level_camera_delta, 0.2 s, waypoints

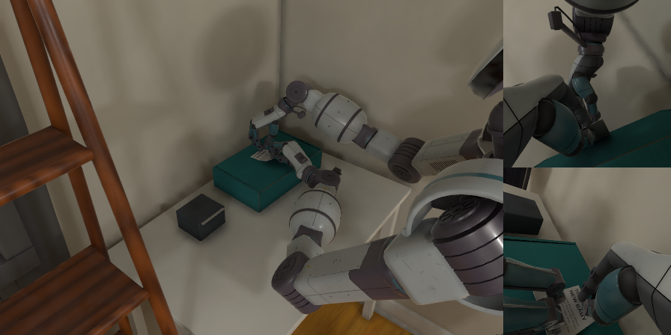R 26 872 1349, -9 100 0, -99 -9 -4, 0, tips 17 49 152, 30 63 154, 6 64 155. L 83 878 1299, -53 50 68, 41 86 -31, 0, tips 22 -51 152, 29 -67 154, 6 -68 151. Base. Camera 999, -1 58 81, 100 1 0

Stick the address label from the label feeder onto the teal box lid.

R500508500t500501500i500499500m500499499 Lt502491497i500507498m500505497 B500500500
